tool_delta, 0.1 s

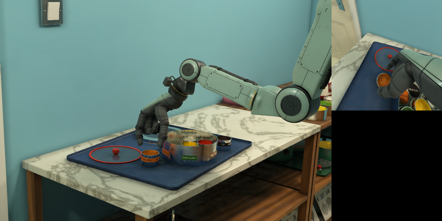R -35 482 1512, -12 92 -36, -72 17 67, 44, tips 20 13 148, 20 100 150, 8 52 89, -14 48 80. Base. Camera 566, 1 24 97, 100 -3 0

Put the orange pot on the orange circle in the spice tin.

R496501508t500501500i500500500m500500500r500501499 B500500500
